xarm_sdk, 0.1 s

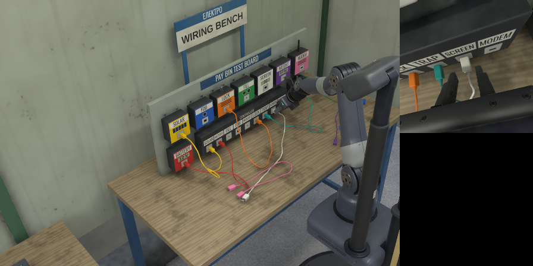R 606 -153 80, 60 1 -80, 2 -100 0, 34. Base. Camera -602 1150 1242, 67 -46 -58, -62 -78 -8
arm.set_servo_cartesian([606.4, -153.1, 79.7, 179.9, -36.8, 1.2])
arm.set_gripper_position(261)
base.move(0.0, 0.0, 0.0)

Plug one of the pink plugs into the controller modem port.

arm.set_servo_cartesian([573.1, -146.5, 96.6, 179.4, -31.1, 6.1])
base.move(0.2, 0.0, 0.0)
